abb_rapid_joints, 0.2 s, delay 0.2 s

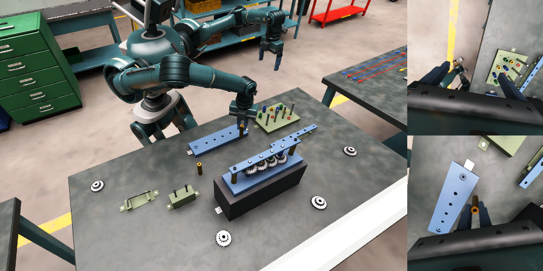R joints 116 4 -129 89 -58 59 -36, 457 -8 100, 0 -1 -100, 98 21 0, 16. L joints 101 70 -86 105 -83 104 -85, 418 360 218, -1 2 -100, 86 -51 -1, 110. Torso joints 414. Base. Camera 722 -667 779, -41 56 -72, 84 54 -6
T_ROB_R: MoveAbsJ [116.2,4.4,-128.5,88.5,-58.1,59.0,-36.4], vmax, fine, tool0;
T_ROB_R: g_MoveTo 16.1;
T_ROB_L: MoveAbsJ [101.0,69.9,-85.6,105.1,-82.9,104.1,-84.7], vmax, fine, tool0;
T_ROB_L: g_MoveTo 110.0;
Set_torso [414.4];
Set_base [0.0,0.0,0.0];

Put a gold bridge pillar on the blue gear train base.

T_ROB_R: MoveAbsJ [118.9,0.8,-128.9,88.7,-54.4,58.2,-18.4], vmax, fine, tool0;
T_ROB_R: g_MoveTo 0.0;
Set_base [-0.1,0.2,0.0];
